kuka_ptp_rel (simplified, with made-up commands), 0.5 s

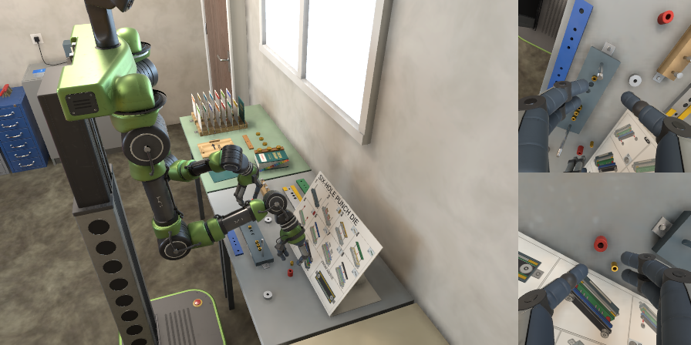R joints 0 -3 109 -31 -80 -130, 483 -279 889, 0 0 -100, -62 79 0, 38, tips 0 -28 146, 12 27 147, -12 27 147. L joints -44 2 117 -37 -99 -126, 412 -4 966, 0 0 -100, 92 39 0, 42, tips 0 28 146, 12 -26 146, -12 -35 147. Torso joints 688. Base. Camera 104 -1169 1935, 24 78 -57, 95 -30 -2

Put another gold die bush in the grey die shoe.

R: PTP_REL {A1 -2.25, A2 1.26, A3 -4.69, A4 -1.49, A5 1.17, A6 4.78}
R: GRIP(38.3)
L: PTP_REL {A1 14.57, A2 -5.44, A3 7.60, A4 8.64, A5 6.38, A6 -14.14}
L: GRIP(38.1)
L: SET_middle({middle_x 0.0, middle_y 5.0, middle_z 0.0})
